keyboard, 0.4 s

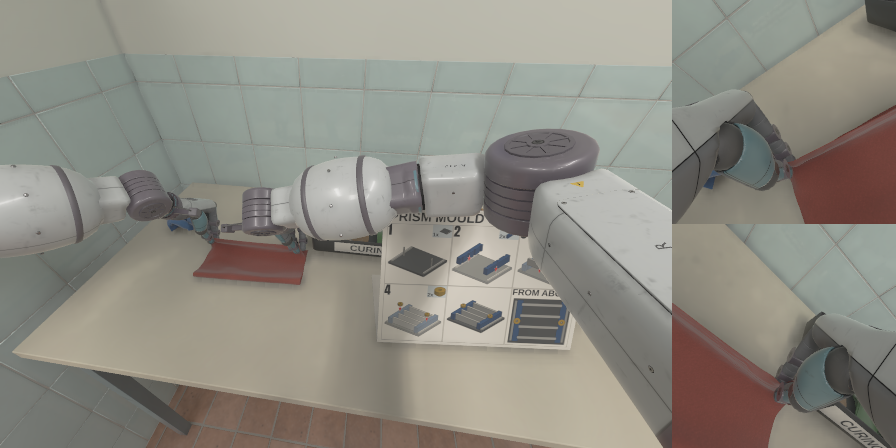R -113 537 537, 17 98 2, 11 -4 99, 0, tips 22 53 153, 30 67 156, 6 61 154. L -371 536 576, 0 100 -1, -11 -1 -99, 0, tips 20 -53 153, 30 -65 156, 5 -62 154. Base. Head 6 40. Camera 587, 0 64 77, 100 0 0

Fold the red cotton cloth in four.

R> f1 w1 L> f1 w1
